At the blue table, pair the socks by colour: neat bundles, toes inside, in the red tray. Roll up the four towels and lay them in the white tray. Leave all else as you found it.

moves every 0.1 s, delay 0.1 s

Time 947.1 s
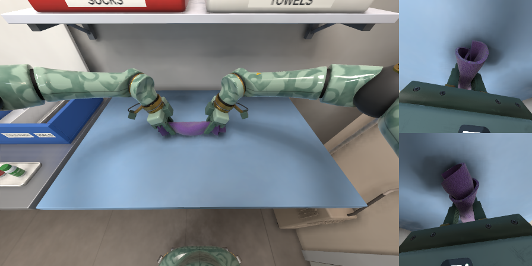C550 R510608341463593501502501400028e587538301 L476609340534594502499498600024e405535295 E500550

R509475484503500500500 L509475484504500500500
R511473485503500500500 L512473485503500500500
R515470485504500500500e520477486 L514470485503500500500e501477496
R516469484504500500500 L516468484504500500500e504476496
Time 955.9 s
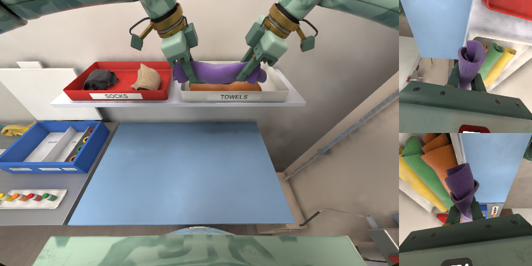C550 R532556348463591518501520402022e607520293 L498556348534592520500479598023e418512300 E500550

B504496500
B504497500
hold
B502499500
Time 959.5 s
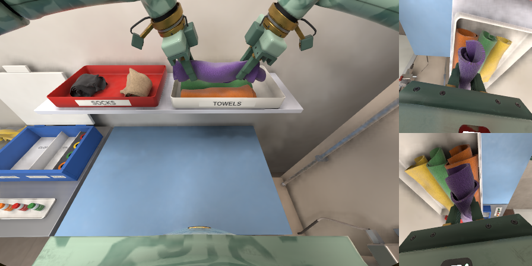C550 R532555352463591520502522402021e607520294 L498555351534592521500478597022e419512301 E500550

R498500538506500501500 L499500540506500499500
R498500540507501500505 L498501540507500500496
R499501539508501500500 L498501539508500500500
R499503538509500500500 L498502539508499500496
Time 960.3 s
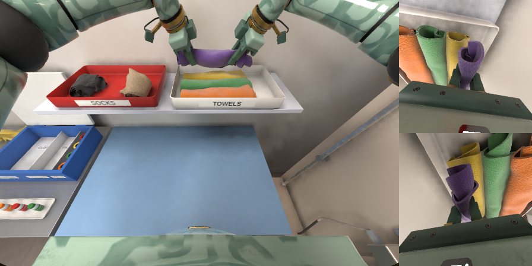C550 R531558383462586535501538408018e591524303 L497558383534587536499462592018e433519306 E500550

R499510523505501500500 L499510524505500500500
R499510519 L499511519504499500500
R500511515503500500500 L500510515
R500510511 L500509510
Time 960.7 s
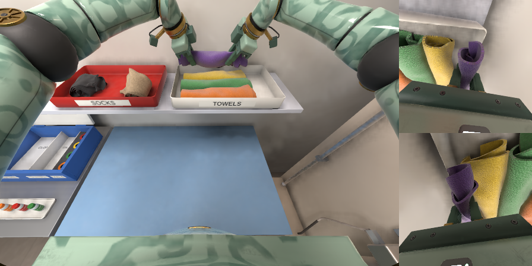C550 R530563393462584539501543409018e584527307 L496563393533585541499457590018e440524308 E500550

R500508507 L500507507
L500504503
hold
L500499499
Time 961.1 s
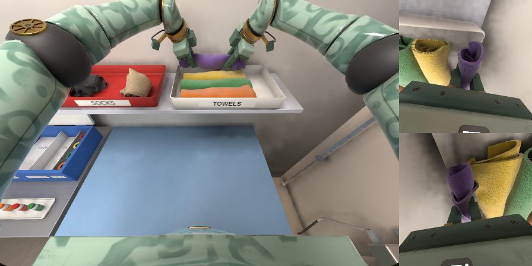C550 R530566395462583540501544410018e581530308 L496566395533585541499456590018e444527309 E500550

hold
R500500500
R500501501501499500500 L500501501502499499500
R500503503502497499500 L500502501503498499500
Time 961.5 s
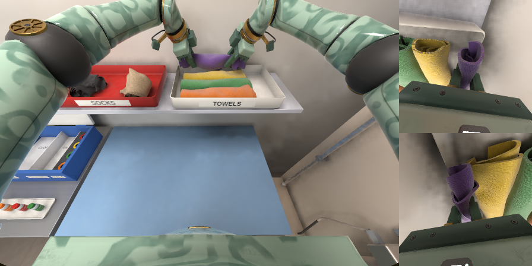C550 R530566395462583540501544410018e581530308 L496566395533585542499456590018e444527309 E500550

R501504503503497499500 L500503500502497500500
R500504503502497500500 L500504500502497500500
R501504501502497500500 L501504499502497500500
R500504501502497500500 L500504498502497500500
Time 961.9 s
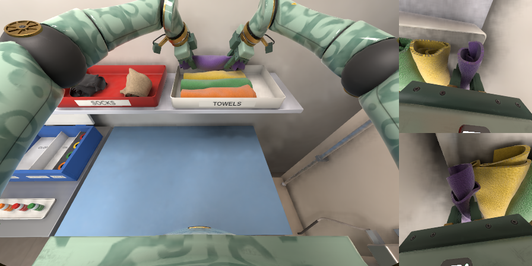C550 R530568397461582541505546411018e580531308 L496567396532583545495454588018e441527309 E500550

R500504501502497500500 L500504498502497500500
R499504500502497500500 L500505498502498500500
R500505500 L500505499
R500505500 L500505499
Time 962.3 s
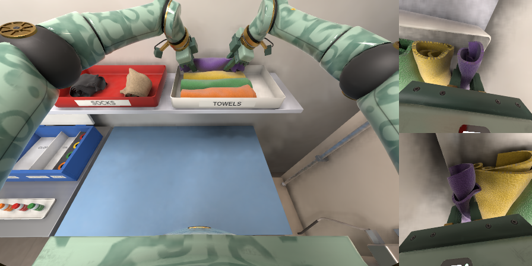C550 R530570397459581541509549413018e581533308 L497570395530582549492451587018e439527309 E500550

R500505500 L500505499
R500505499 L500505499
R500505499 L500505500
R500507499 L500506500
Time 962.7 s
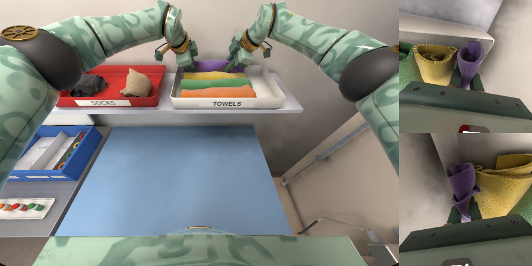C550 R530572397459581542509549413018e582534309 L497572395530582549492451587018e438528310 E500550

R500500500500500500500 L500499500
R500499499
hold
hold
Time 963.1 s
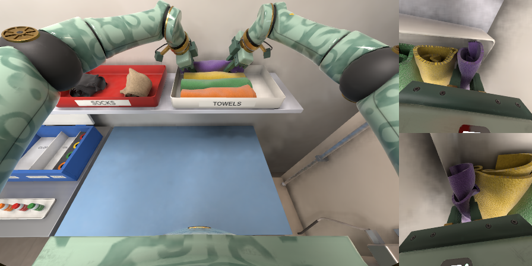C550 R530572397459581542509550414018e582534308 L497573395530582549492451587018e438529310 E500550

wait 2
R500500499499500500492 L500500499500499500492
R500500498
R500500497498499500500 L500500499500499500500
R500500497 L499501499
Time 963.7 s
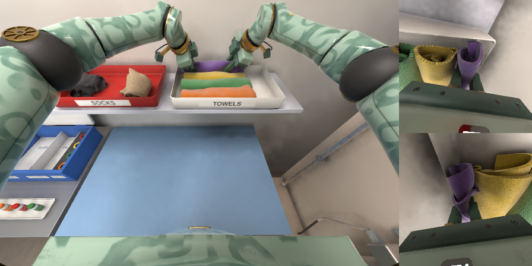C550 R530572397458581541509548413016e582534308 L497573395530582549491451587017e438529309 E500550

R500502498 L499502499500499500493
R500504498500500500493 L499504500
R500505499 L500505500
R500506499499500500500 L500505500500500500500
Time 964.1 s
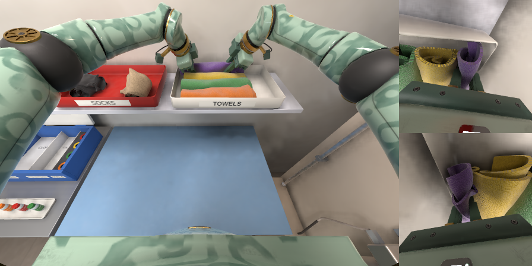C550 R530573396458582540509547412016e582535308 L496574395529582549491452587017e438529310 E500550

R500506499 L500504499499500500500
R500504499499500499500 L500503499
hold
R500500499
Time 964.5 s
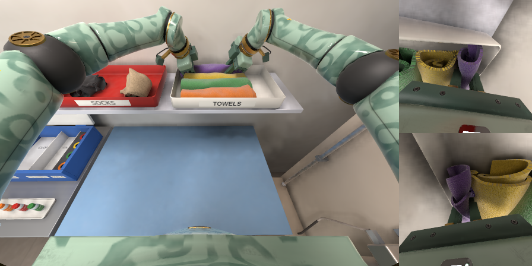C550 R530576396458582539509546412016e581536309 L496576395529583548491453588017e438530310 E500550

hold
hold
R500500498499500500500 L500500499499500500500
R500501497498501500500 L500500499498502500500
R500501495498502500500 L500500499497503499500
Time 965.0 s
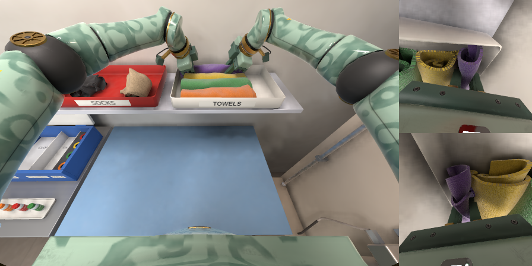C550 R530576396459583538509546411016e581536309 L496576395529583547491453588017e438530310 E500550

R500501494497503500500 L500501499496503499500
R500500493495503500500 L500501499496503500500
R499500493494503500500 L500500498495503500500
R499501494495504500500 L500500497495503500500
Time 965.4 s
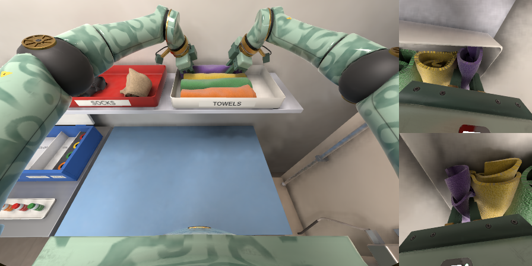C550 R530576394460584536505541409016e582535308 L496577395532586540495459591017e441531310 E500550

R500501494496503500500 L500500497496503500500
R500500495496502500500 L500499497497503500500
R500500497
hold
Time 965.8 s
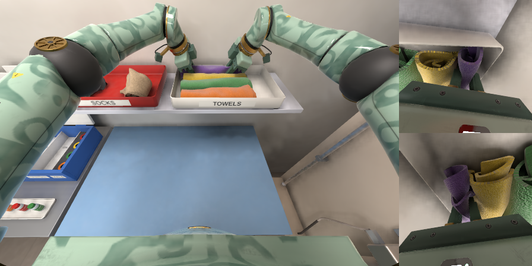C550 R530576392461586533501536407016e581534309 L496577394534588534499464593016e445532310 E500550

hold
hold
R500499499 L500499500
R500497499 L500498501
R499495500 L500497501
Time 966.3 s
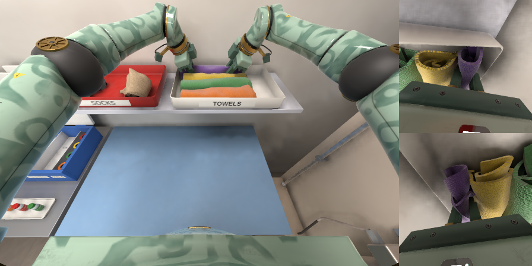C550 R530576392462586533501536407016e581534309 L496577394534588534499464593016e446532310 E500550

R499495502501500499500 L500497501500499500500
R500496504 L499498501501498500500
R500498505502499500500 L499499502502498500500
R499500505502498501500 L499500502502499500500
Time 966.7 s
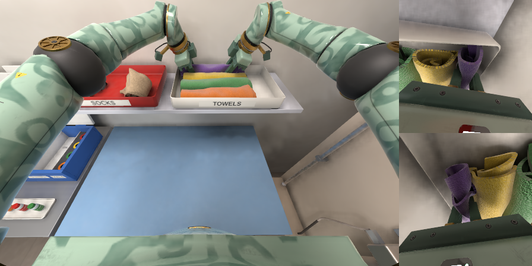C550 R530574393462586533502537407016e580533309 L496576395533587536497463593016e447532310 E500550

R500501505502498500500 L500501502502499500500
R500502504502499500500 L501501501502499500500
R500504502502500500500 L500501500502499500500
R500505500 L499502500
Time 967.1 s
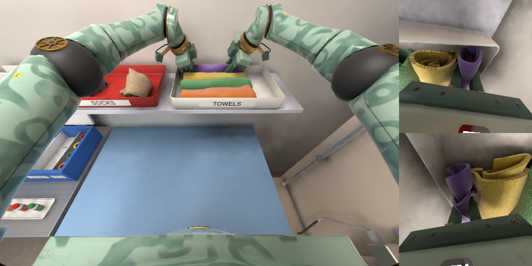C550 R530575396461585535504540408016e578534309 L496577396533586539496460592016e446532310 E500550

R500505499 L499502500500500500500
R500504499499501500500 L500501500499501500500
R501503499
hold
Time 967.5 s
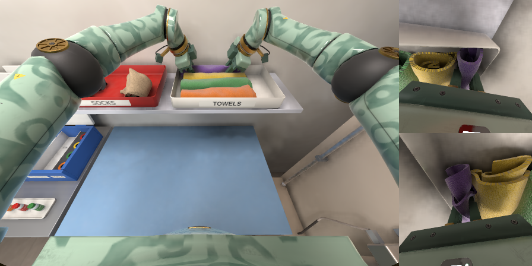C550 R530577396461585536503540408016e579535309 L496577396533586538496460592016e446533310 E500550

hold
hold
R500501499499501499510 L500500499499501500510
R500500498498502499515 L500499498499503500517
R500500497497502499500 L501498497498502500500
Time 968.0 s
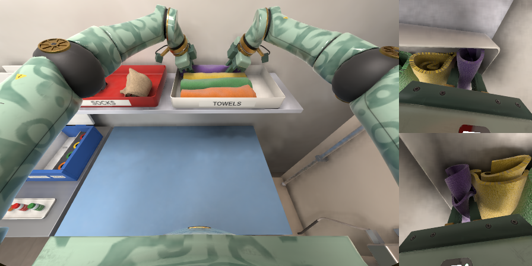C550 R530576395462585536502540408016e579535309 L496577396533587537497461592034e446533310 E500550

R500499496497501500524 L501497497498501500509
R500499496497500500500 L501497497498500500500
R501499496497500500525 L500497497498500500500
R500498498 L500497498
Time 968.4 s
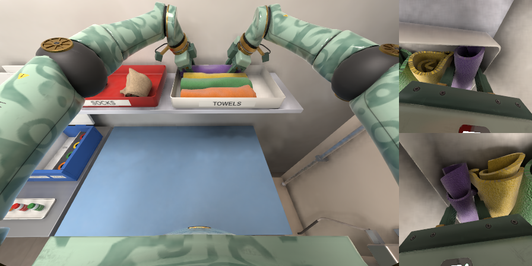C550 R530576394462587533501536407041e578534309 L496576395534588534499464593043e448532310 E500550

L499497499499500500500
R499495499 L500495499
R500492499 L500492499
R500488499 L500488499
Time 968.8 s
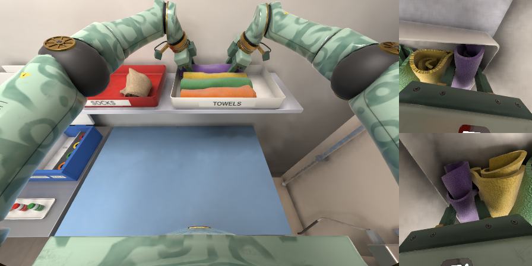C550 R530575394462587532501535406041e577533309 L496575395534588533499465594043e449532310 E500550

R500486499500500500503 L500486499500500500503
R500483498 L500484498
R500481498500500500504 L500482498500500500504
R500479497 L500478497
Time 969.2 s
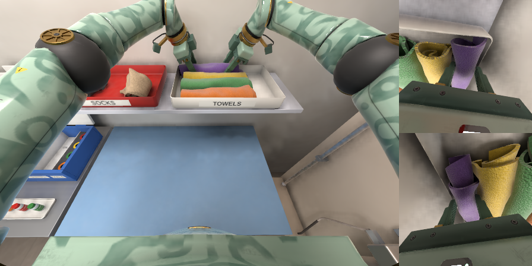C550 R530569394462587532501535406048e576531309 L496569394534588533499465594050e451529309 E500550

R500477495 L501477495
R500476493499500500500 L500476493
R500476491 L500476490499500500500
R500478487498500500500 L499478487498500500500
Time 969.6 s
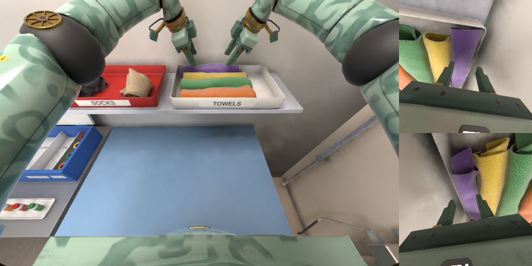C550 R530561392462587531501534406048e576525308 L496561393534588533499465594050e452524308 E500550

R500481485498500500503 L500482485498500500503
R500489489 L500488489
R500495495
hold
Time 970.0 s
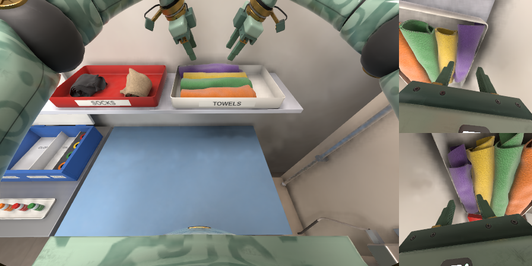C550 R530553387462588530501533405051e579521307 L496553388534589532498467594053e447519307 E500550

hold
hold
hold
hold
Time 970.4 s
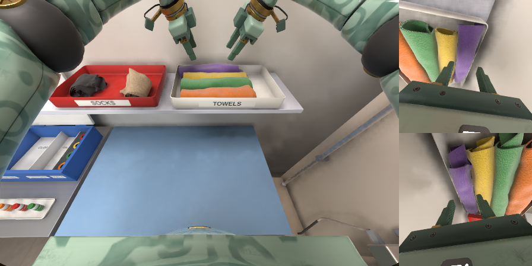C550 R530553387462588529501532405051e579521306 L496553388534589531499467594053e447519307 E500550

hold
R513499490499499504510 L487496489499502496509
R528497480498497508519 L475493477497503491517
R535495474497497510500 L468490470497504489500
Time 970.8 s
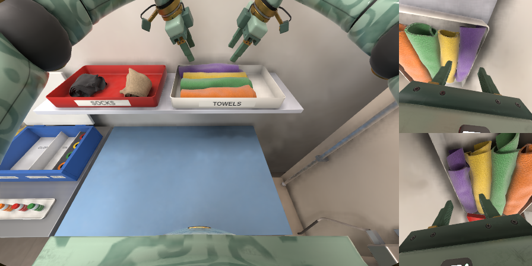C550 R532553386461587529501532405062e582521305 L495553386536588531499468595062e442518307 E500550

R535496473497497511508 L468490469497504488508
R536500476497496512500 L467493474497504488500
R538505480497496512507 L465498479497504488507
R539507482496496512500 L465500482497504487500
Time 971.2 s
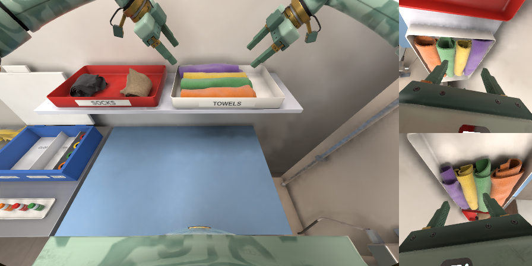C550 R549552375444580523501528404085e603526298 L480549374553581525499471596085e415520303 E500550

R539506482496496512508 L464499481496504487508
R539505482496497512500 L463498481496504487500
R539506482497497512507 L464499481497504487507
R539507482497497512500 L464499481497504487500
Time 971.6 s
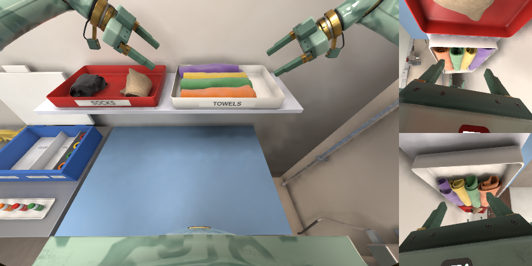C550 R563555368432571517501524403093e615533290 L467549367567572519498475597093e398528295 E500550

R536506483497497511500 L466499482497504488500
R523502489498498507500 L478499489498503492500
R508501496499499503500
L499500499499500499500
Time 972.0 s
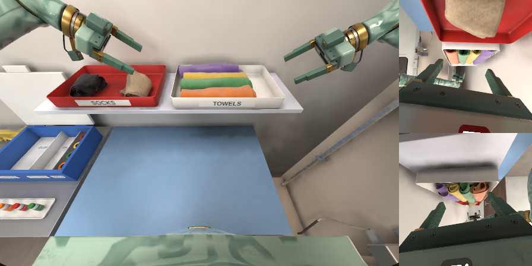C550 R578557362421560512501521402100e622537285 L454549361578561514499479598100e387534288 E500550

hold
R500499499
hold
hold
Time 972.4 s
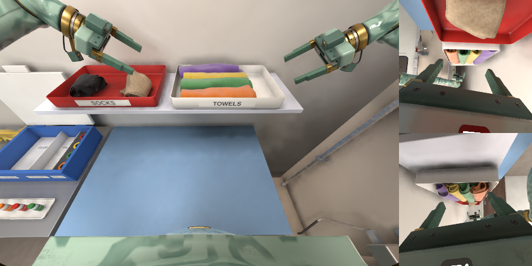C550 R577557362421560512501521402100e622537285 L454549361579560513499479598100e387534288 E500550

B496500500
B485500500
B470500500
B456500500
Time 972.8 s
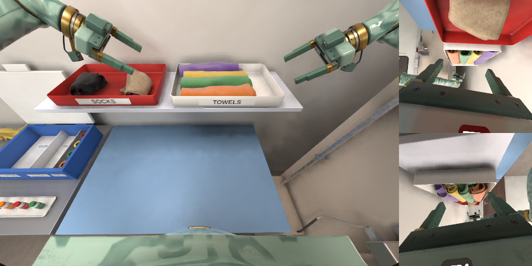C550 R577557362421560511501520402100e622537284 L454549360579560513499480598100e387534287 E500550

B447500500
R500498496 B444500500
B447500500
B455500500
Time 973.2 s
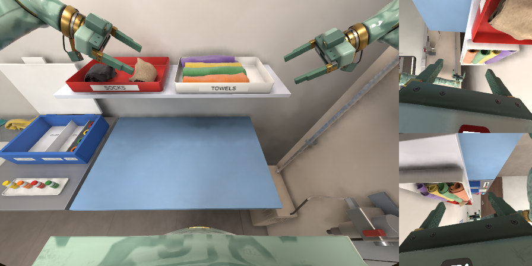C550 R577557362421560512501521402100e622537288 L454549361579560514499479598100e387534291 E500550

B468500500
B483500500
hold
hold
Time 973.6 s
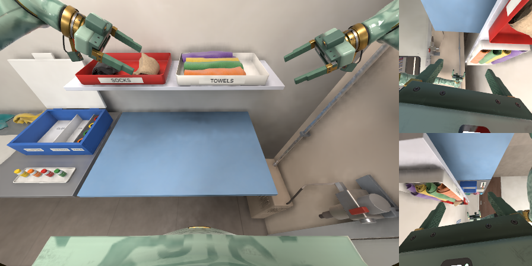C550 R577556362421560512501521402100e622538286 L454548361579560514499479598100e387534289 E500550

hold
hold
hold
hold
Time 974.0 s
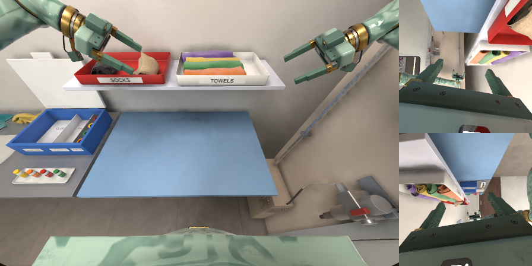C550 R577557362421560512501521402100e622537285 L454549361579560513499479598100e387534288 E500550

hold
hold
hold
hold
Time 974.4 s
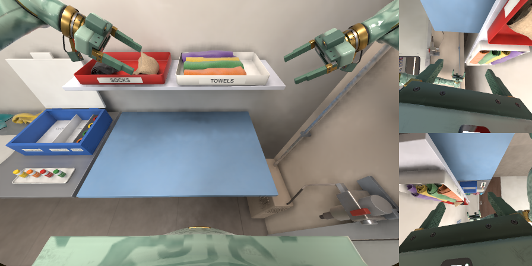C550 R577557362421560512501521402100e622537285 L454549361579560513499480598100e387534287 E500550

hold
hold
hold
hold
